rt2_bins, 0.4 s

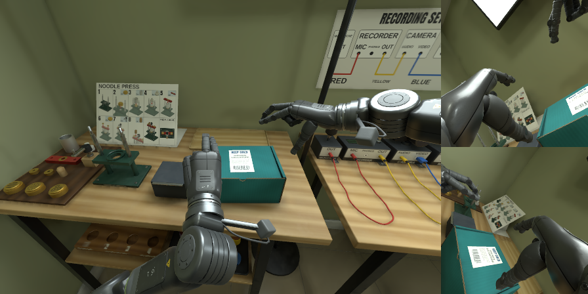R 558 -102 247, 28 49 -83, 41 72 56, 96, tips 15 -12 123, 23 104 125, 6 106 125, -10 40 66, -21 39 60. L 470 78 208, 85 22 -49, -49 -4 -87, 96, tips 15 12 123, 24 -105 125, 7 -106 125, -10 -40 66, -21 -39 60. Base. Head 6 29. Camera 126 8 491, 82 9 -56, 11 -99 -1

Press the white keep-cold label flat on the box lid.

1 128 128 128 128 128 128 0 128 128 128 128 128 128 128 128 128 128 128 128 128 128 128 128 128 128 128 128 128 0 128 128 128 128 128 128 128 128 128 128 128 128 128 128 128 128 128 128 128 128
